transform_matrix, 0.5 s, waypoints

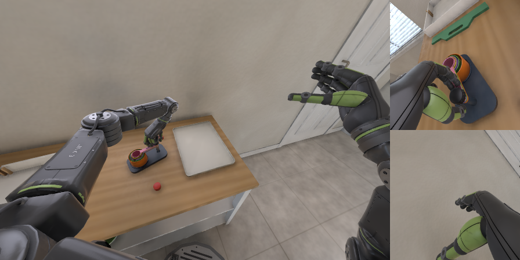R 454 -163 500, 58 81 -2, 76 -54 35, 96, tips 15 -12 123, 21 106 124, 4 106 125, -13 107 122, -28 104 102. L 523 341 96, -2 0 -100, 75 -66 -2, 38, tips 15 -20 125, 24 -73 125, 6 -73 126, -10 -40 66, -21 -39 59. Base. Camera 104 20 620, 72 17 -67, 23 -97 0
right matrix: -0.277 0.765 0.582 0.454 0.217 -0.540 0.813 -0.163 0.936 0.351 -0.016 0.500; gripper: 0.096; thumb: 0.015 -0.012 0.123; index: 0.021 0.106 0.124; middle: 0.004 0.106 0.125; ring: -0.013 0.107 0.122; little: -0.028 0.104 0.102
left matrix: 0.664 0.747 -0.024 0.523 0.748 -0.664 -0.003 0.341 -0.018 -0.016 -1.000 0.096; gripper: 0.038; thumb: 0.015 -0.020 0.125; index: 0.024 -0.073 0.125; middle: 0.006 -0.073 0.126; ring: -0.010 -0.040 0.066; little: -0.021 -0.039 0.059
base: 0.000 0.000 0.000

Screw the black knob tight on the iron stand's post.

right matrix: -0.277 0.765 0.582 0.455 0.217 -0.540 0.813 -0.163 0.936 0.351 -0.016 0.499
left matrix: 0.667 0.745 -0.024 0.523 0.745 -0.667 -0.002 0.340 -0.018 -0.017 -1.000 0.096; gripper: 0.027; thumb: 0.014 -0.026 0.125; index: 0.024 -0.069 0.126; middle: 0.006 -0.067 0.126; little: -0.022 -0.039 0.059
